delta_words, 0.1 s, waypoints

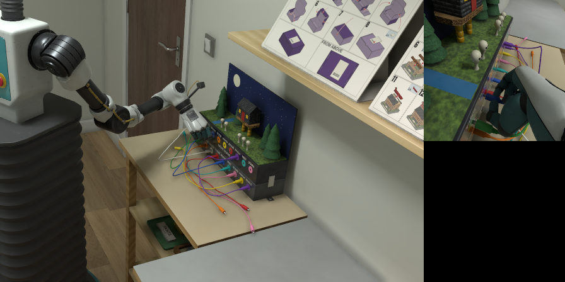R 63 971 1834, 42 88 21, 45 0 -89, 0, tips 18 37 105, 19 56 107, 7 43 69, -9 40 61, -21 40 56. Base. Camera 1067, 4 47 88, 100 -8 0

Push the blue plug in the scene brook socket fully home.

R right 1 tipaway 0 open 1t504525481i507474479m500500496r500501496l500501497 B500500500
